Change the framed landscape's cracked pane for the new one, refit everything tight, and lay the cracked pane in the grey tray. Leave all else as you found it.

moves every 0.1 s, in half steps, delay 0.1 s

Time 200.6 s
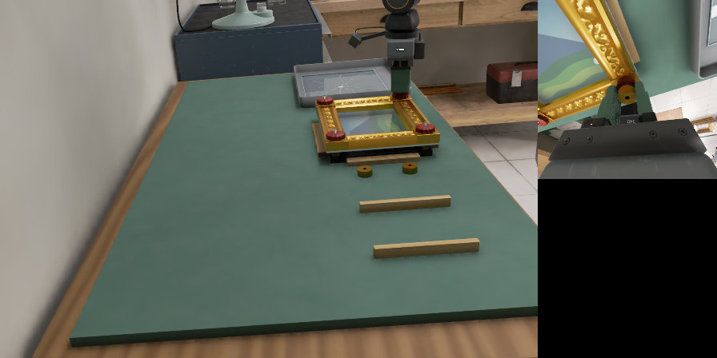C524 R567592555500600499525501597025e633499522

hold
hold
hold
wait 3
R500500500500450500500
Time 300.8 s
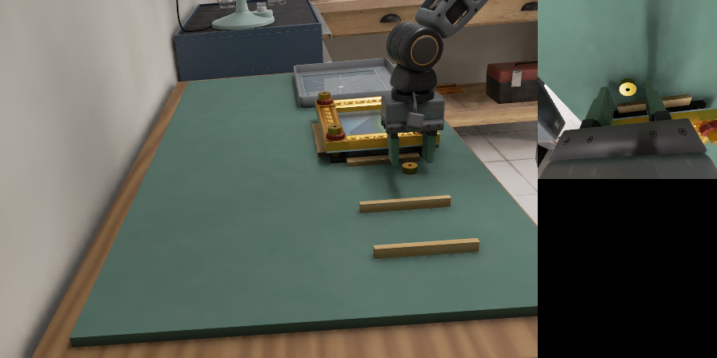C524 R557604483500600500400500500047e623503499

R499520501
R500514500
R500506500
hold
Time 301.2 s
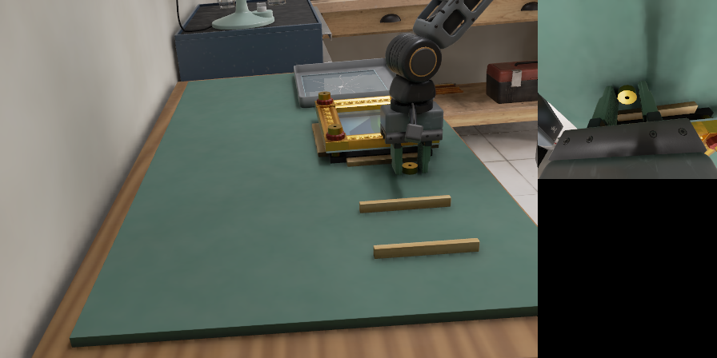C524 R557607483500600500400500500033e621504499

R500500500500500500466
hold
hold
hold
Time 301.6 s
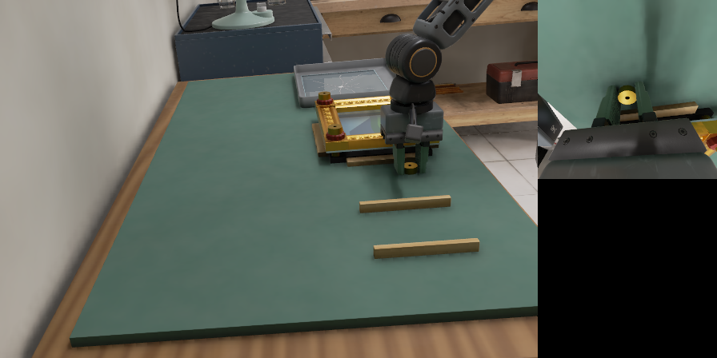C524 R557607483500600500400500500025e621504499

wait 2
R500484500
R500468500
R500444500
R501426501499496499500
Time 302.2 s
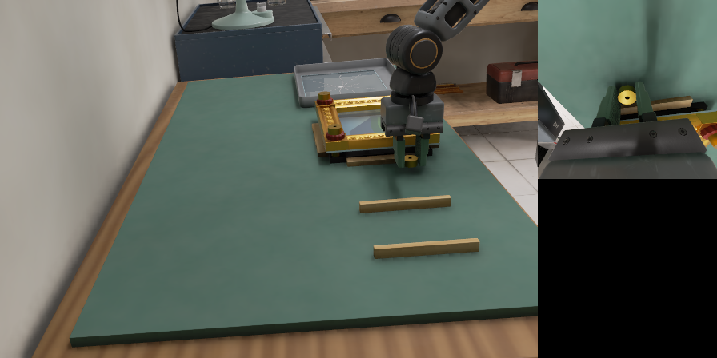C524 R556600483500600500400500500025e625502500

R503428503499480499500
R502444506501460499500
R505466509503434500500
R506484513500412500500
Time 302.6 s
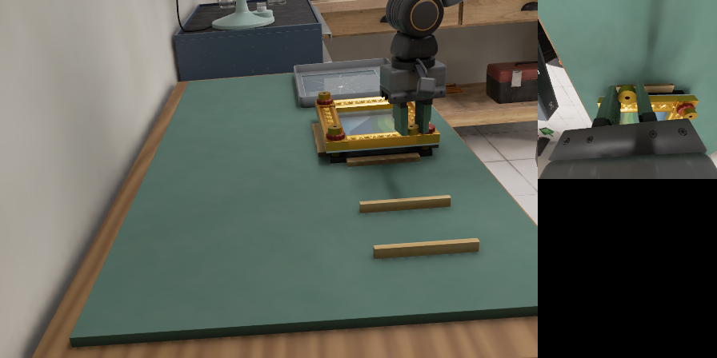C524 R557587484501600500405501470025e631499502

R508494515500404500500
R508496515500400500500
R510496515500398500500
R510498515500400500500
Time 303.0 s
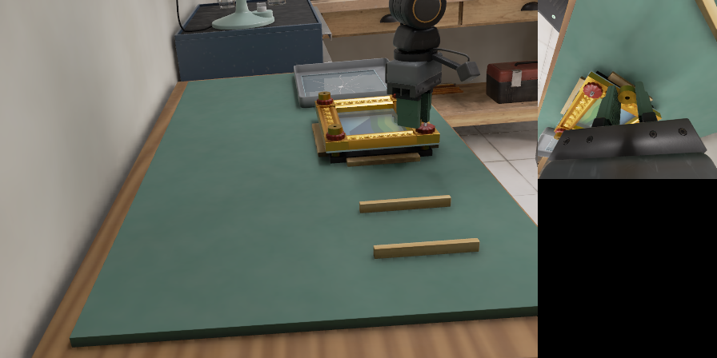C524 R559586487501600499451500413025e633498503

R509498513500398500500
R509496513500400500500
R508496515500398500500
R508496515501400501500
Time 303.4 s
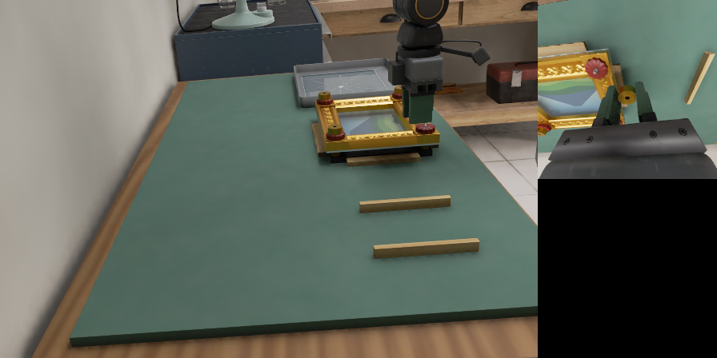C524 R561586490501600499526499403025e635497504

R508498515501398501500
R509496513501398499500
R509496513501400499500
R508496515500398500500
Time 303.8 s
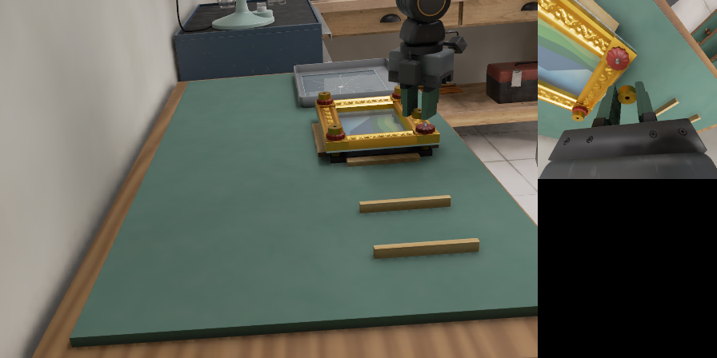C524 R563585493501600500586499449025e637496505

R508496515500398500500
R509498513500398500500
R509498513500398500500
R508496515500398500500
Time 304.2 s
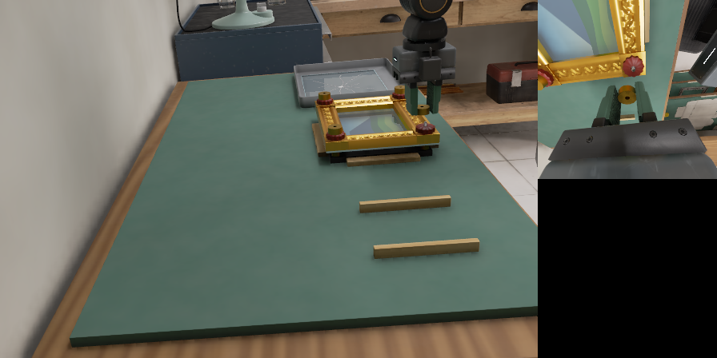C524 R565584496501600500597499524025e640496506

R508496515500398500500
R509496513500400500500
R509496513500402500500
R508498512500406500500
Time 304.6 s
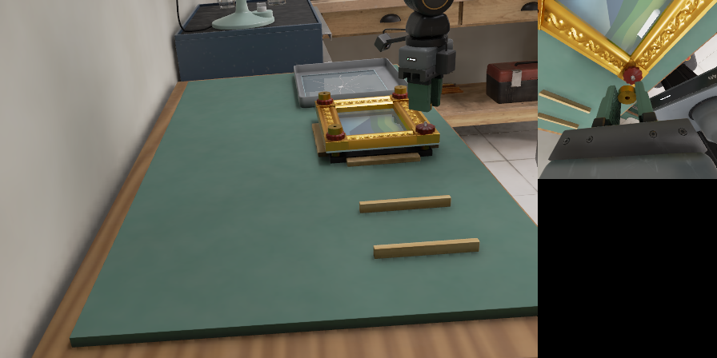C524 R566584499501600500553500585025e642495507

R505502509500428500500
R504504507500450500500
R501506504500474500500
R501504501
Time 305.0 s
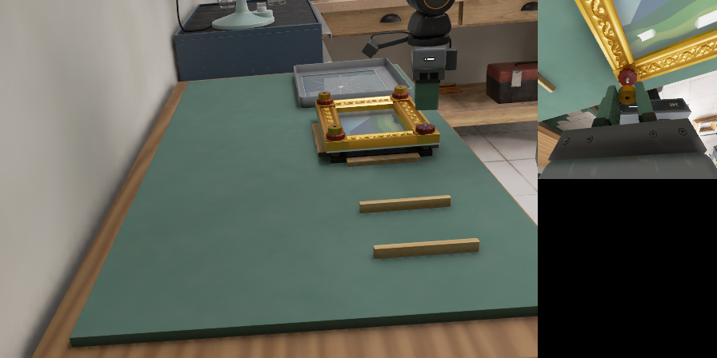C524 R567585501501600500515500599025e642495507

R500502500500498500500
hold
hold
R500500500
hold
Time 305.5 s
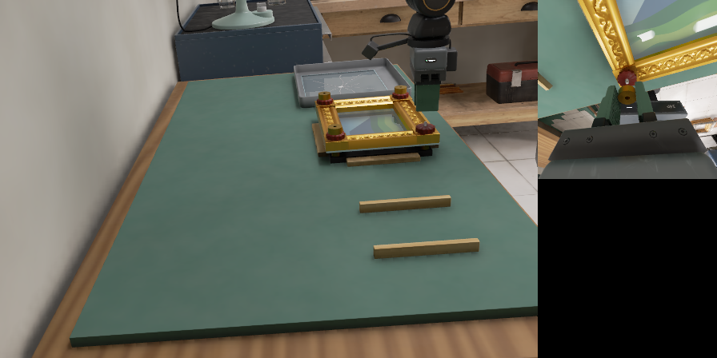C524 R567585501501600500515500599025e642495507

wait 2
R500508500
R500516500
R500522500
R500524500
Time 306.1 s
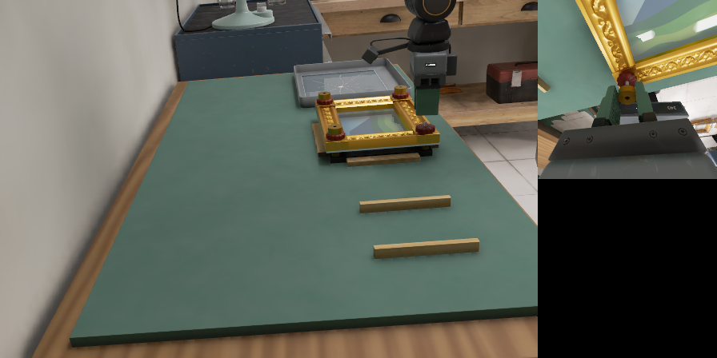C524 R567588501501600500515500599025e641495507

R500520500
R501514499
R501510499
R500506500
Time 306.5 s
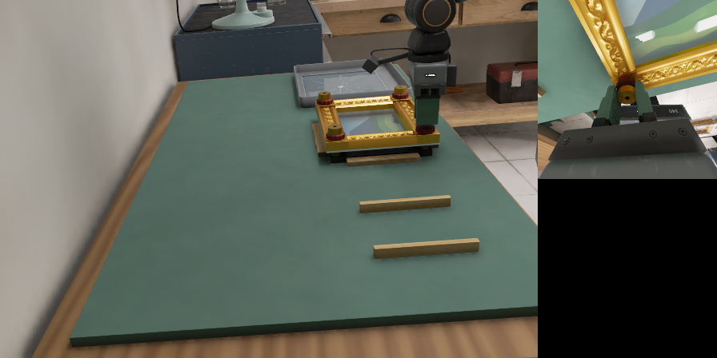C524 R567592501501600500515500599025e639496507

R500502500
hold
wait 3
R500502500499550501500
R500502500499600501500
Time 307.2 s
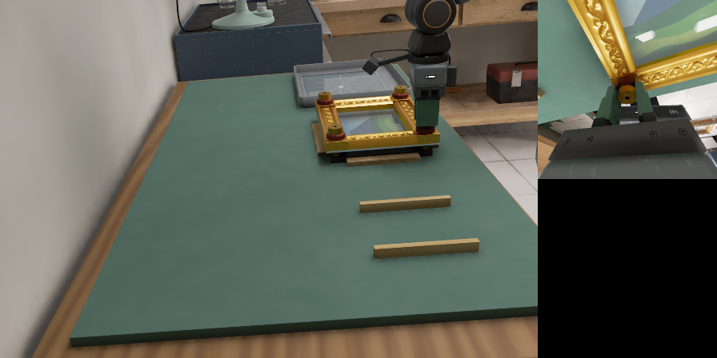C524 R567592501501600500530500595025e639496507

R500502500500616500500
R500502500499618499500
R500502500499620499500
R500502500500620500500
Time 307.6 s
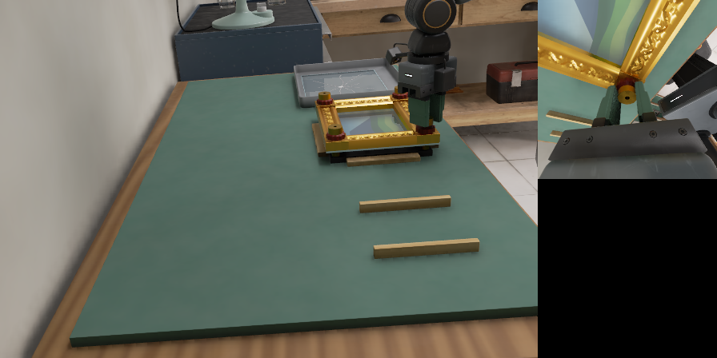C524 R567592501501600500593499538025e639496507

R500502500500620500500
R500502500500620500500
R500502500500620500500
R500502500499618501500
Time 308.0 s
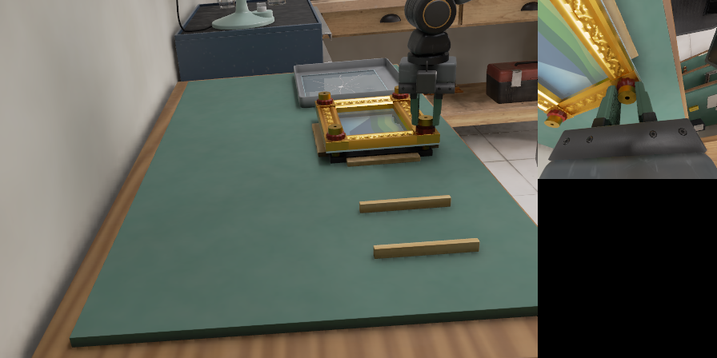C524 R567592501501600500581499442025e639496507

R500502500500620500500
R500500500500620500500
R500500500500618500500
R500500500500620500500
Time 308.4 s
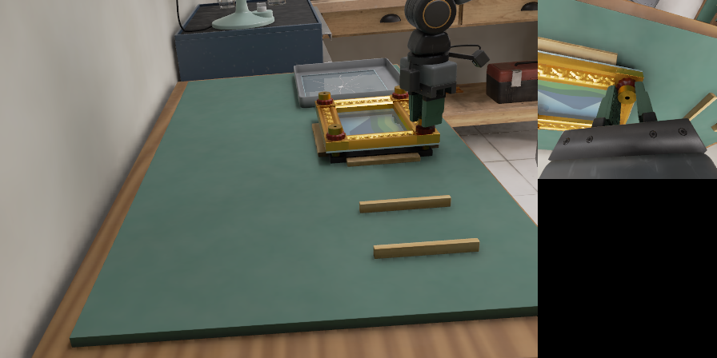C524 R567592501501600500515500401025e639496507

R500500500500618500500
R500500500500616500500
R500500500500618500500
R500500500499618501500
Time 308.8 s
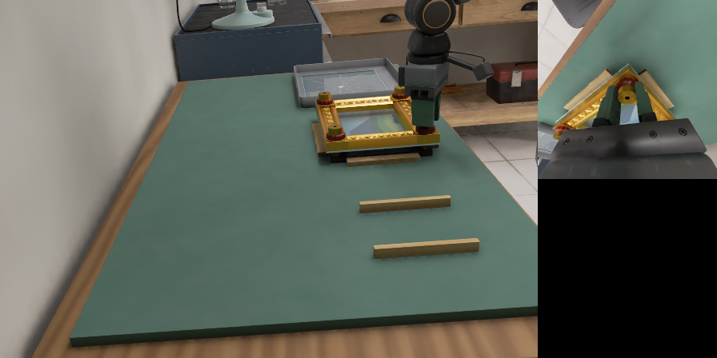C524 R567592501501600500433501426025e639496507

R500500500499620501500
R500500500500618500500
R500500500500618500500
R500500500499616501500
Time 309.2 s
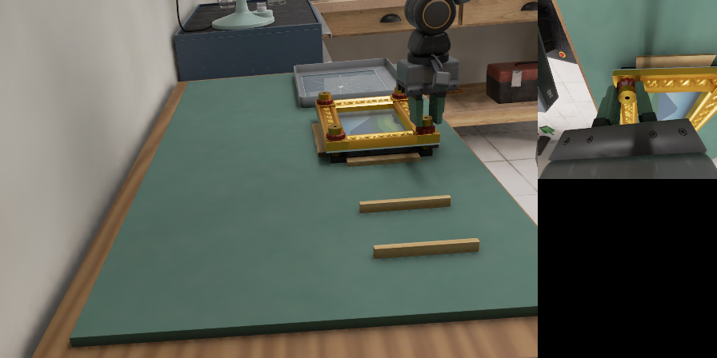C524 R567592501501600500400501507025e639496507

R500500500499618501500
R500500500500620500500
R500500500500618500500
R500500500500608500510
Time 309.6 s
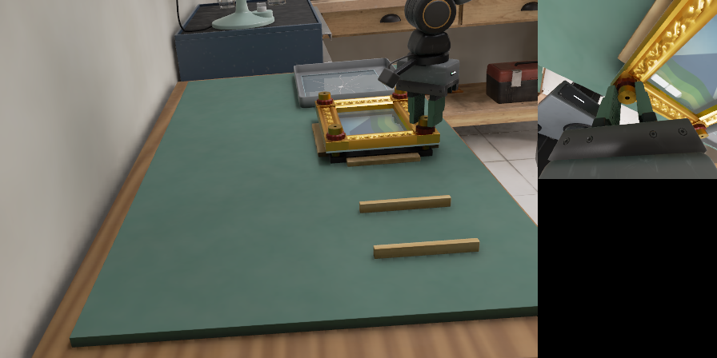C524 R567592501501600500443501582025e639496507

R500500500500570500506
hold
hold
hold
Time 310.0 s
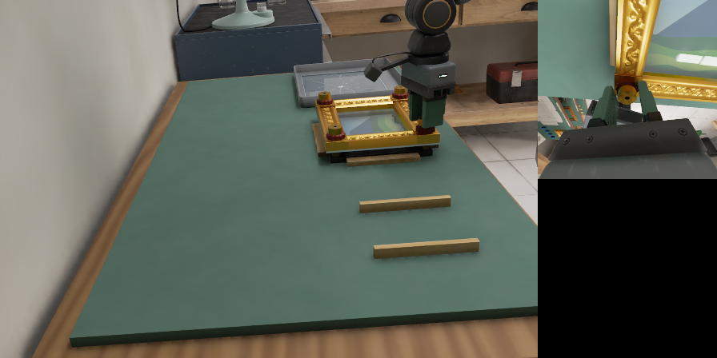C524 R567592501501600500471500596031e639496507

R500500500500500500500
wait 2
R500500500500450500500
R500500500500400500500
R500500500500384500500
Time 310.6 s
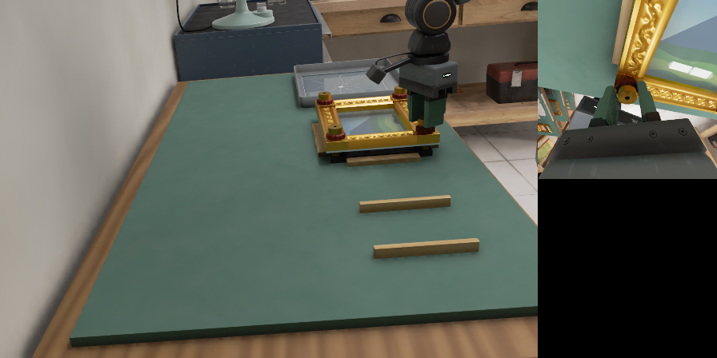C524 R567592501501600500438501578031e639496507

R500500500500382500500
R500500500500382500500
R500500500500382500500
R500500500500384500500
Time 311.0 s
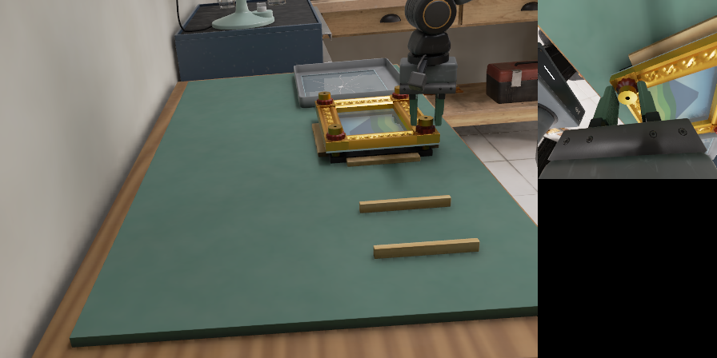C524 R567592501501600500400501500031e639496507

R500500500500384500500
R500500500500382500500
R500500500500382500500
R500500500500382500500
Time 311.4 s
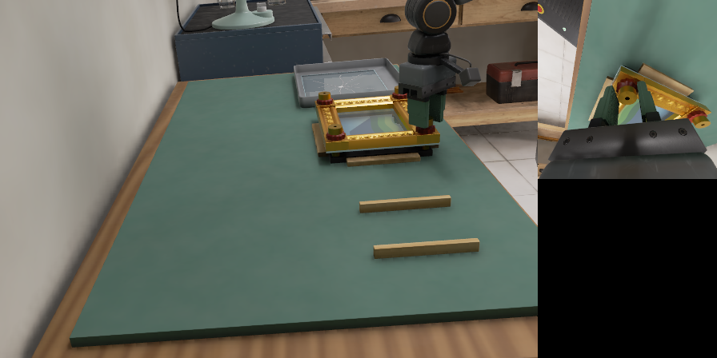C524 R567592501501600500437500423031e639496507

R500500500500380500500
R500500500500382500500
R500500500500382500500
R500500500500382500500
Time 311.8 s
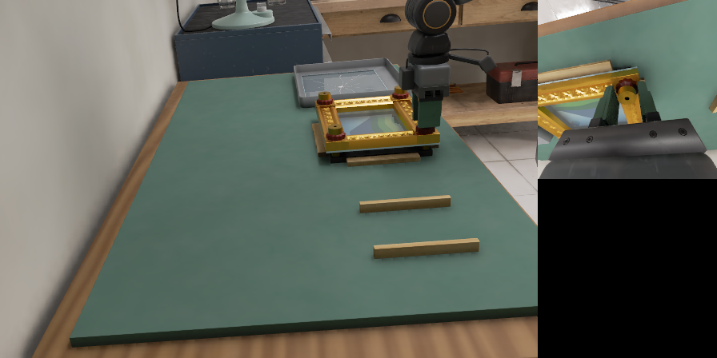C524 R567592501501600499521499402031e639496507

R500500500500382500500
R500500500500382500500
R500500500500382500500
R500498500500382500500
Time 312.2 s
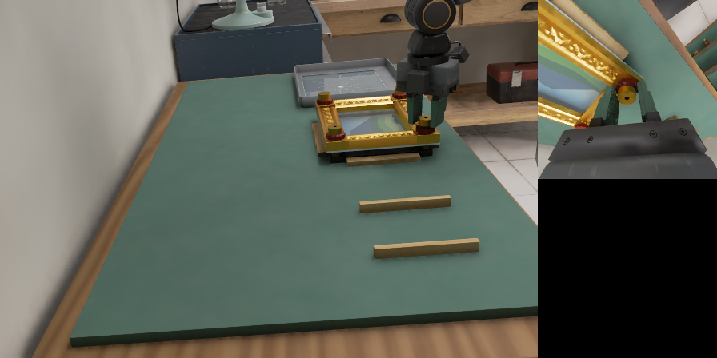C524 R567592501501600499590499456031e638496507

R500498500501382501500
R501500501500384503500
R501500501500384500500
R499500501500382500500
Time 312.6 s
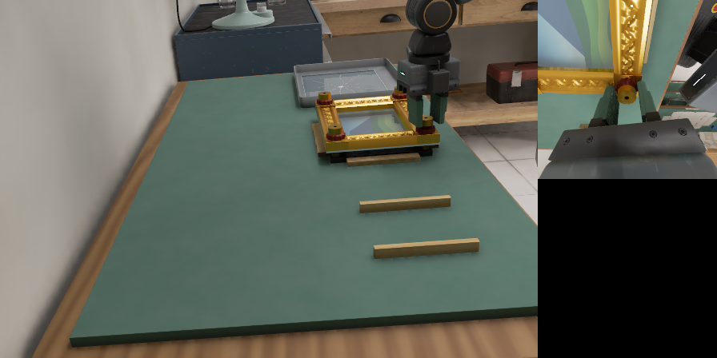C524 R568592501501600500590500543031e639496507

R499500499500382500500
R500500500500384500500
R500500500500390500468
R500500500500432500500
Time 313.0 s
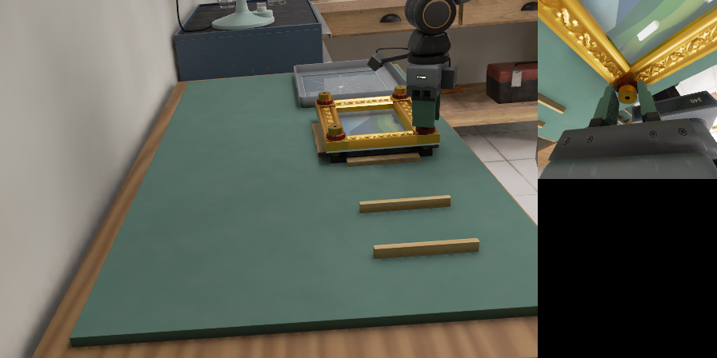C524 R567592501501600499525500597031e639496507

R500500500500476500500
hold
hold
R500500500
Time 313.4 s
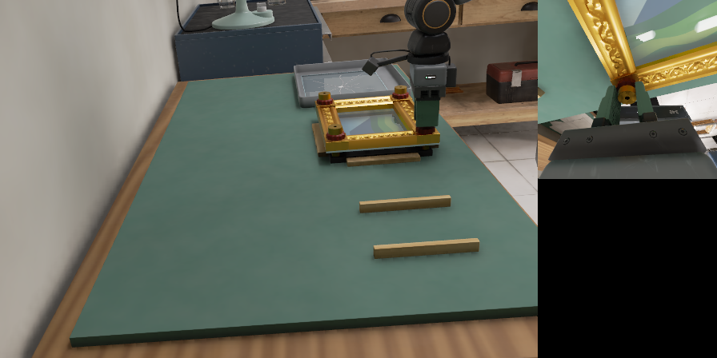C524 R567592501501600500515500599025e639496507

R500500500500508500500
R500500500500550500500
R500500500500596500500
R500500500500614500500
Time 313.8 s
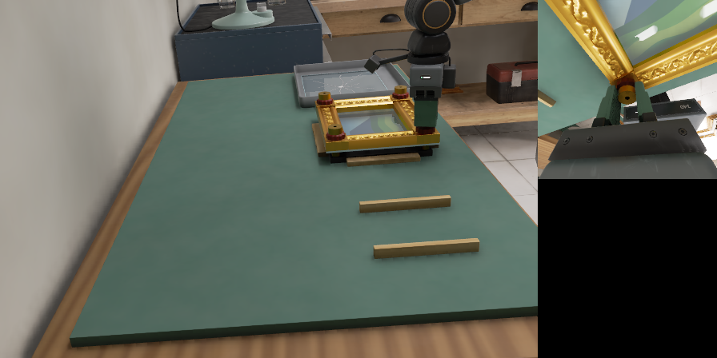C524 R567592501501600500550500586025e639496507

R500500500500616500500
R500500500500618500500
R500500500500618500500
R500500500500618500500
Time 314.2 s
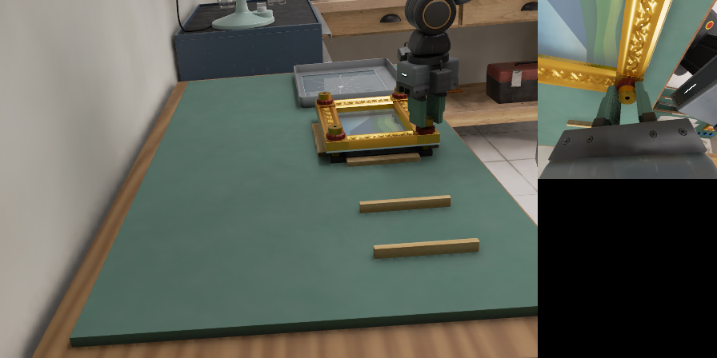C524 R567592501501600500599499515025e639496507

R500500500500618500500
R500500500500618500500
R500500500500616500500
R500500500500616500500
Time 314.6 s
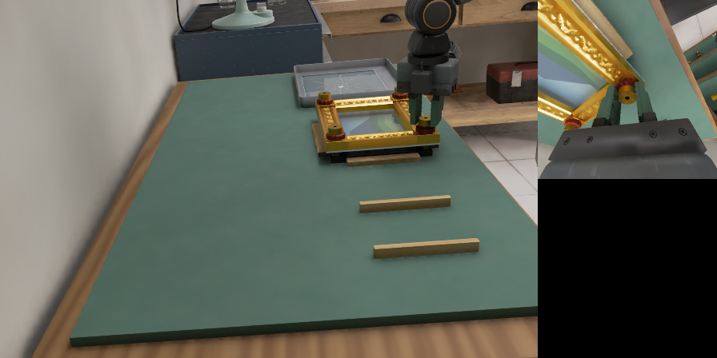C524 R567592501501600500574499433025e639496507

R500500500500620500500
R500500500500618500500
R500500500500618500500
R500500500500618500500
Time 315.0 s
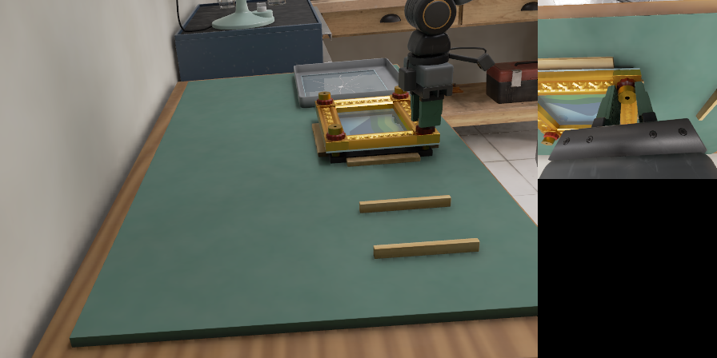C524 R567592501501600500482500402025e639496507

R500498500499618501500
R500498500499618501500
R500498500500618500500
R500498500500618500500
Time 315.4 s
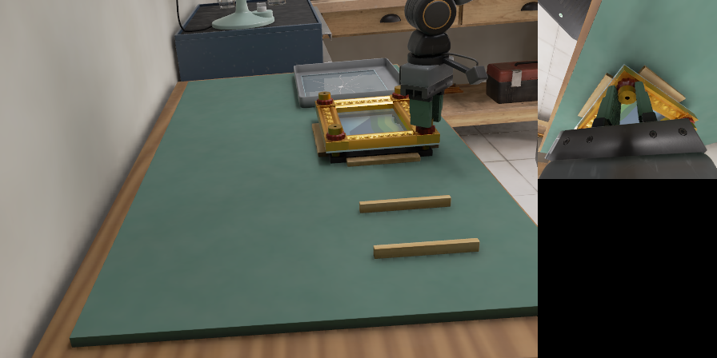C524 R567592501501600500417501444025e638496507

R500498500499616501500
R500498500499618501500
R500498500499620501500
R500498500499618501500
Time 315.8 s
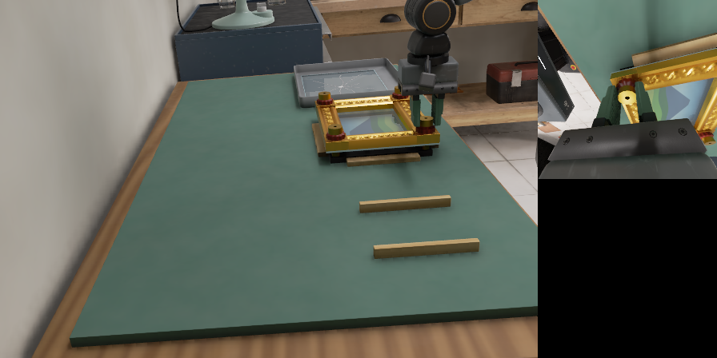C524 R567592501501600500404501529025e638496507

R500498500500618500500
R500498500500618500500
R500498500500610500510
R500498500500570500506
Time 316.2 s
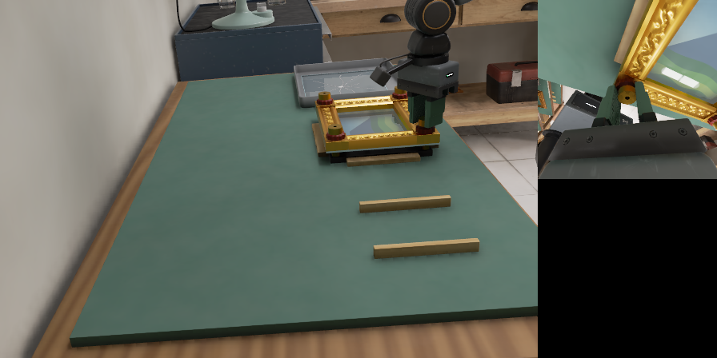C524 R567592501501600500461501592025e639496507

hold
hold
R500498500500500500500
hold
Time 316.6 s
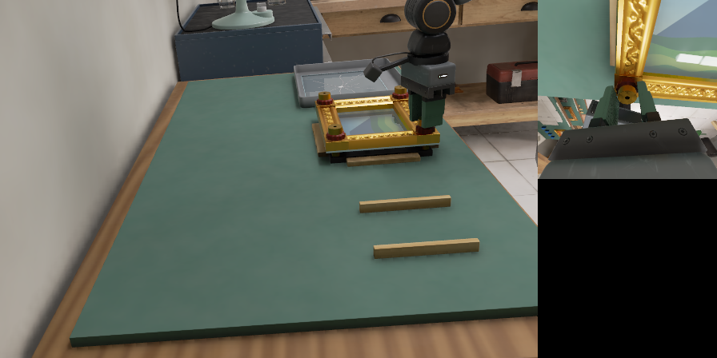C524 R567592501501600500471501596031e639496507

hold
hold
R500500500500450500500
R500500500500400500500
R500500500500382500500
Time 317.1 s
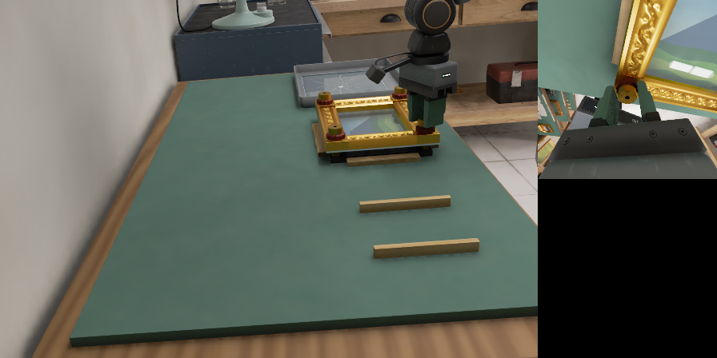C524 R567592501501600500438501578031e639496507

R500500500500384500500
R500500500500384500500
R500500500500382500500
R500500500500382500500
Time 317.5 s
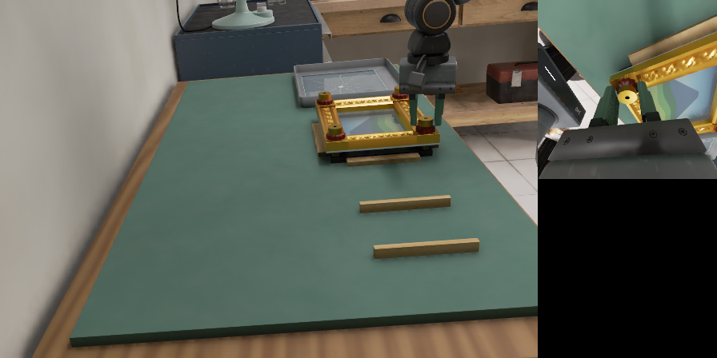C524 R567592501501600500400501501031e639496507

R500500500500382500500
R500500500500380500500
R500500500500382500500
R500500500500384500500
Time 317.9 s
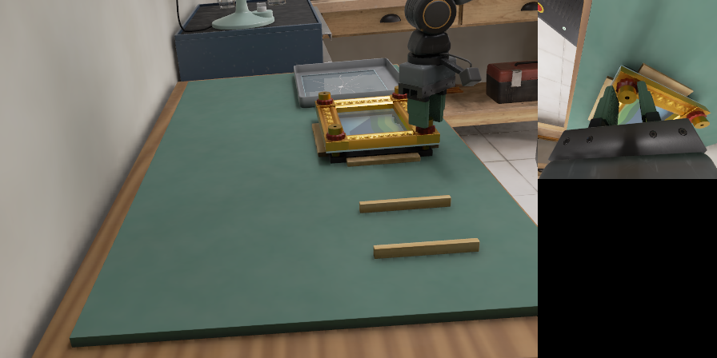C524 R567592501501600500437500423031e639496507

R501500501500382500500
R501500501500382500500
R500500500500382500500
R499502499500382500500
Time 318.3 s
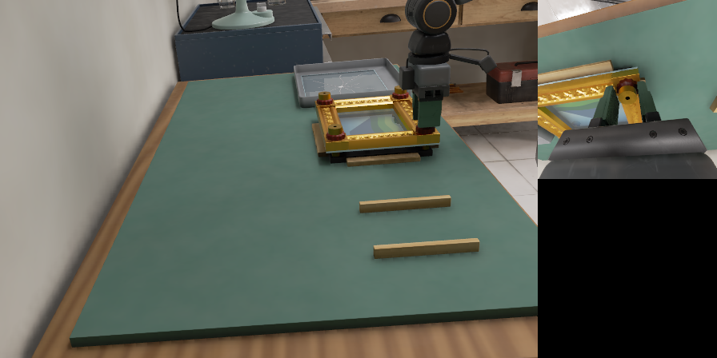C524 R568592501501600500521499402031e639496507

R500502500500382500500
R500500500500382500500
R500498500500382500500
R500500500500382500500
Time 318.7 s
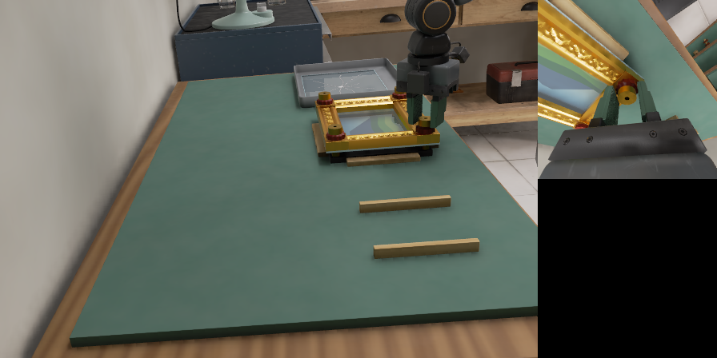C524 R567592501501600499590499456031e638496507

R500500500500384500500
R500500500500384500500
R500500500501382501500
R500500500499382501500
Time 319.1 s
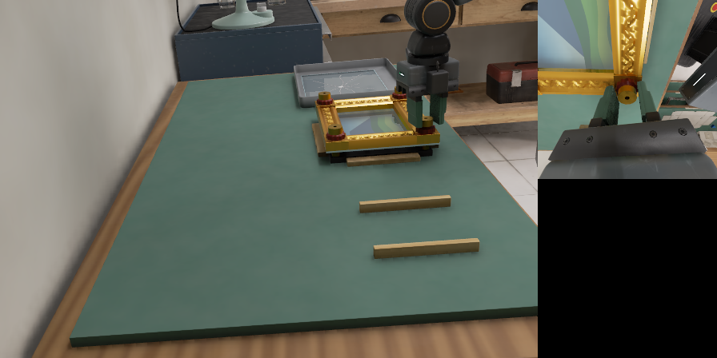C524 R567592501501600500591499542031e638496507

R500500500500380500500
R499500501500382500500
R500500500500390500469
R501500501500434500500
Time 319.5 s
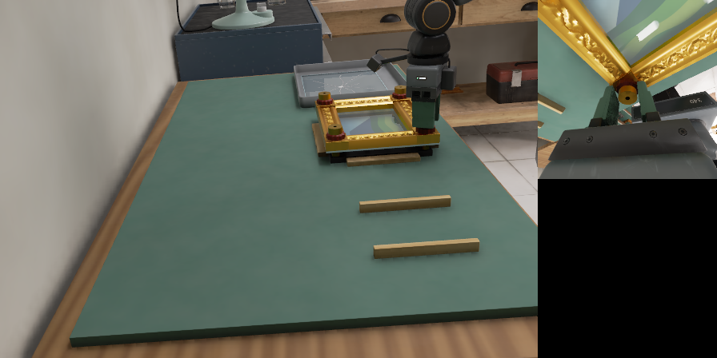C524 R567592501501600500525500597031e638496507

R500500500500478500500
hold
R500500500
hold
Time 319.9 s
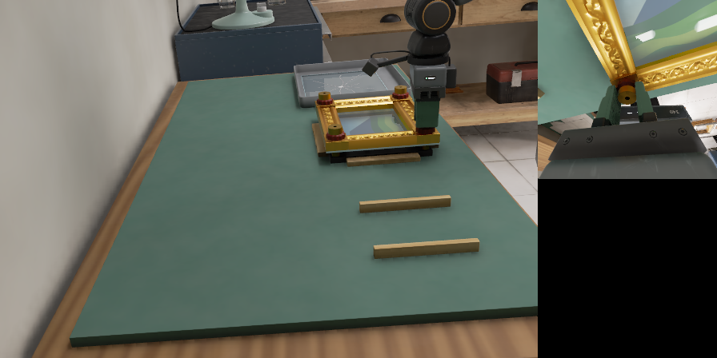C524 R567592501501600500515500599025e638496507

R500500500500508500500
R500500500500550500500
R500500500500594500500
R500500500500614500500
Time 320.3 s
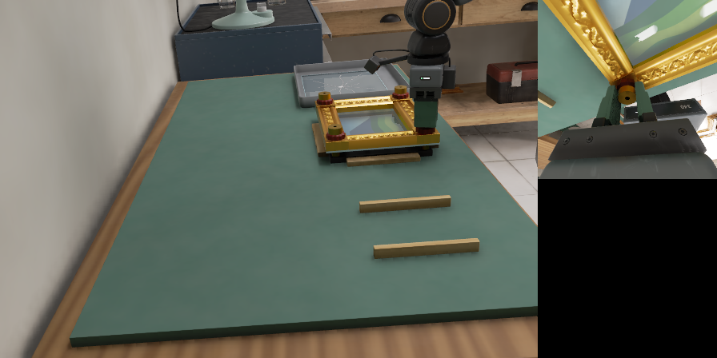C524 R567592501501600500550500587025e638496507

R500500500500618500500
R500500500500618500500
R500500500500618500500
R500500500500620500500
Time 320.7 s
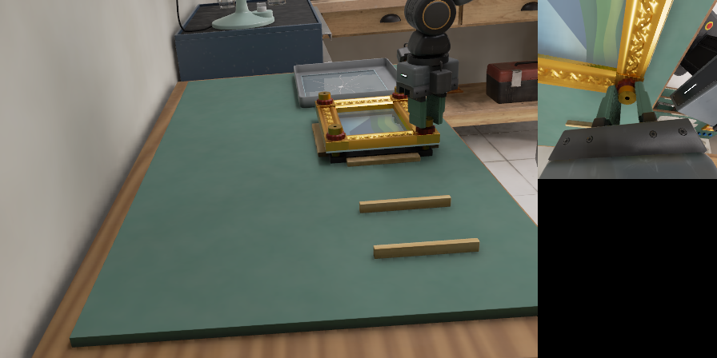C524 R567592501501600500600499504025e638496507

R500500500500618500500
R500500500500618500500
R500500500500616500500
R500500500500616500500
